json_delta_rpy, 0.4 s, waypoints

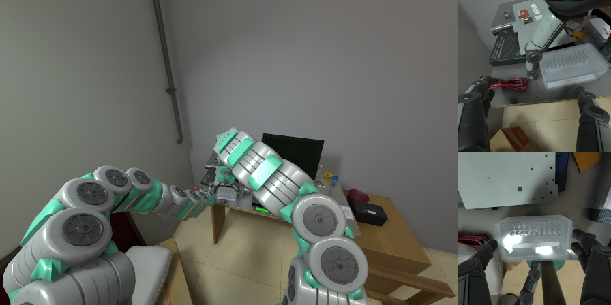R 664 -222 30, 0 1 -100, -47 -88 0, 119, tips 0 -69 145, 12 67 147, -12 67 147. L 667 -142 34, 66 -39 -64, -63 -76 -18, 126, tips 0 75 145, 12 -74 147, -12 -74 147. Camera 34 -28 750, 79 -26 -56, -32 -95 0

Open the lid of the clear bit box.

{"right": {"position": {"x": 0.0, "y": 0.0, "z": -8.0}, "rotation": {"roll": -0.5, "pitch": 0.0, "yaw": -0.5}, "grip": 0.94, "thumb": {"thumb_x": 0.0, "thumb_y": 0.0, "thumb_z": -0.5}, "index": {"index_x": 0.0, "index_y": -0.3, "index_z": -0.3}, "middle": {"middle_x": 0.0, "middle_y": -0.3, "middle_z": -0.3}}, "left": {"position": {"x": 4.2, "y": -1.5, "z": -1.9}, "rotation": {"roll": 0.1, "pitch": 0.0, "yaw": 0.0}, "thumb": {"thumb_x": 0.0, "thumb_y": 0.1, "thumb_z": 0.0}}}
